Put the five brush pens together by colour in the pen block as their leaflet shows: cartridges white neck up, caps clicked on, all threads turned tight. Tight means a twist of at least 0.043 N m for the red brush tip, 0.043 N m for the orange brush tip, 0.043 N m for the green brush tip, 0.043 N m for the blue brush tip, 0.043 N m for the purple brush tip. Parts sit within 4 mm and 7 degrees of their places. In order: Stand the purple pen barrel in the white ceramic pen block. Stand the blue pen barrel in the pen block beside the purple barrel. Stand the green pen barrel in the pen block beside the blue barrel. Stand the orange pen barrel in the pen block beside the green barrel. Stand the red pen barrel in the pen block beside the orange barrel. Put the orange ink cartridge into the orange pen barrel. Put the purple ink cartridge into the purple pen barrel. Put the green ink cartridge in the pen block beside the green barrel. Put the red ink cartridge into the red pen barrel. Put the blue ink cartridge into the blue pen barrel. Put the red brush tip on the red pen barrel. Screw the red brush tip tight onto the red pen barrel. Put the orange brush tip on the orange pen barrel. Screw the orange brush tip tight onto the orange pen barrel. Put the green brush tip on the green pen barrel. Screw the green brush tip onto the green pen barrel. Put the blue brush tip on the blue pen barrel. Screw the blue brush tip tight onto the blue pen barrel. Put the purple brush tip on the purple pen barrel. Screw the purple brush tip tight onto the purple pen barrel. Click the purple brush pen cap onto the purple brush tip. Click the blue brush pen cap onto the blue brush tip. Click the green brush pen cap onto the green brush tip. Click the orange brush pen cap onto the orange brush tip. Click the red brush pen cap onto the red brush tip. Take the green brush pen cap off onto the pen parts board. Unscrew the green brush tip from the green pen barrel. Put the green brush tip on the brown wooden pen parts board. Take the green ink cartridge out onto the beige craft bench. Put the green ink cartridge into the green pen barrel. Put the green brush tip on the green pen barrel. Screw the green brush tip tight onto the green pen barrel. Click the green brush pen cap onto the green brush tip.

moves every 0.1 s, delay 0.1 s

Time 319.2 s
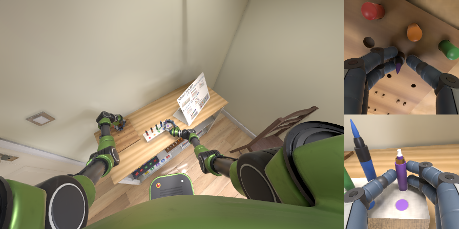C557 R489718372436510576576500564012t500485646i512514647m488515647e549652280 L392726366495600495556507583012t500515645i512486647m488486647e422643281

Rt500520490i500485493m500485493 Lt500501500i500503500m500501500
Rt500525486i500480491m500480491 Lt500496498i500504498m500504498
Rt500524487 Lt500491496i500507496m500507496
L501500498t500487494i500509495m500510495
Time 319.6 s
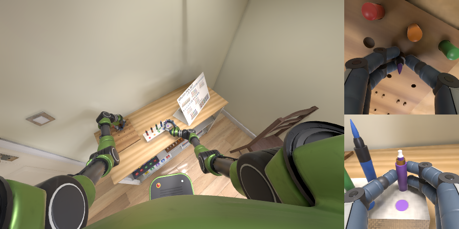C557 R489718372436510576576500564009t500487645i512513646m488513646e550652280 L392726366495600495556507583007t500513645i512489647m488489647e423643281

Rt500522488 L501492498i500508497
L501483498
L502470499t500490496
L505462499
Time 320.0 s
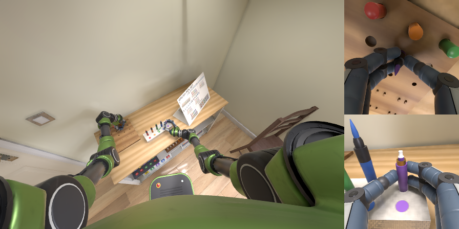C557 R489718372436510576576500564008t500488644i512513646m488513646e550652280 L392724365495600494556507582003t500511644i512490646m488490646e423643279

L515456501
L528455502
L544459504499499501500
L556466504
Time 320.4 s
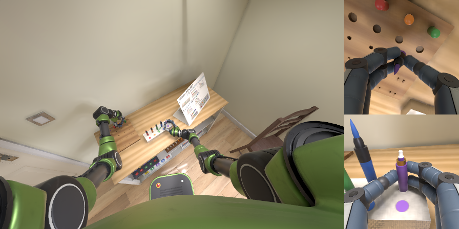C557 R489718372436510576576499564008t500488644i512513646m488513646e550652280 L397710366495600495556507583003t500511644i512490646m488490646e427646276

L563473505
L566478505
L567482505499500501500
L568484506499499501500
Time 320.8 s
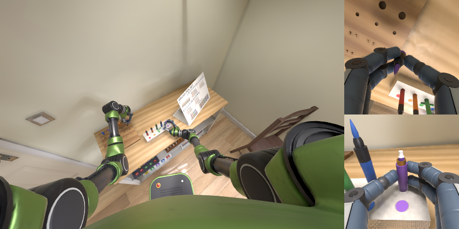C557 R489718372436510576576500564008t500488644i512513646m488513646e550652280 L418699367494600494555508583003t500511644i512490646m488490646e435649273

Rt500521490i500480491m500480491 L568486506
L568488506
L568490506500500501500
L568492506i500509496
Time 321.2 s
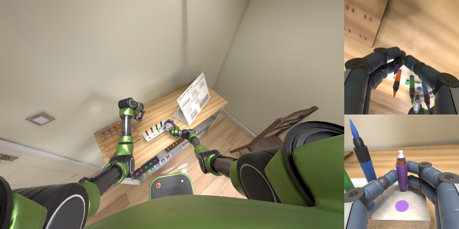C557 R489718372436510576576500564008t500488644i512513646m488513646e550652280 L439694370493599493554510583003t500511644i512490646m488490646e443649274

L569495506
L568499505
L564504504
L558509504
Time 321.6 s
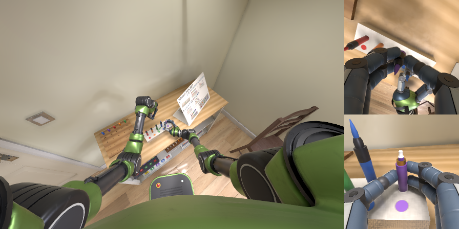C557 R489718372436510576576500564008t500488644i512513646m488513646e549652280 L467692372492599492554511583003t500511644i512490646m488490646e450647277

L548514504
L537518503
L523518501
L512517499
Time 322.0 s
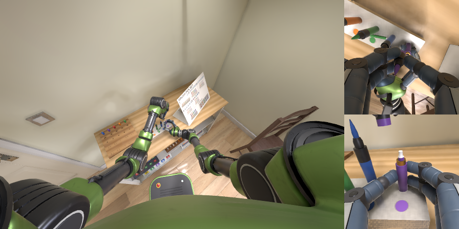C557 R489718372436510576576500564008t500488644i512513646m488513646e549652280 L484696374492599492554511583003t500511644i512490646m488490646e457645280

L504511499
hold
hold
hold
